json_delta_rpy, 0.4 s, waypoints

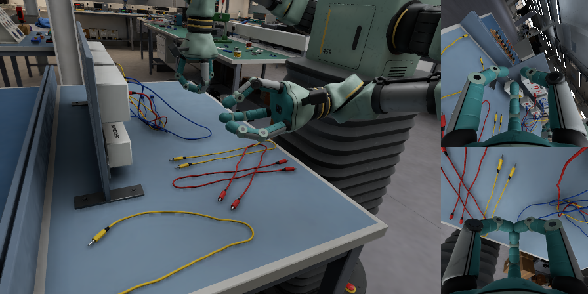R 524 -51 171, 0 0 -100, 1 -100 0, 1, tips 0 -10 131, 7 3 131, -8 4 131. L 571 227 215, 98 -14 -10, 10 -1 99, 26, tips 0 21 146, 18 -10 147, -18 -11 147. Base. Camera 791 623 384, -41 -79 -46, -90 42 8

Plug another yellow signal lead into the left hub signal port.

{"right": {"position": {"x": 24.0, "y": 72.9, "z": -68.4}, "rotation": {"roll": 0.2, "pitch": -0.2, "yaw": 0.0}, "grip": 0.02, "thumb": {"thumb_x": 0.0, "thumb_y": 0.0, "thumb_z": 1.0}, "index": {"index_x": 2.0, "index_y": 1.0, "index_z": 1.0}, "middle": {"middle_x": -1.0, "middle_y": 1.0, "middle_z": 1.0}}, "left": {"position": {"x": -0.1, "y": 0.6, "z": -0.1}, "thumb": {"thumb_x": 0.0, "thumb_y": -0.2, "thumb_z": -0.1}, "index": {"index_x": 0.0, "index_y": -0.4, "index_z": -0.1}, "middle": {"middle_x": 0.1, "middle_y": 0.1, "middle_z": 0.0}}, "base": {"forward": 0.0, "left": 0.2, "turn_left": 0.0}}
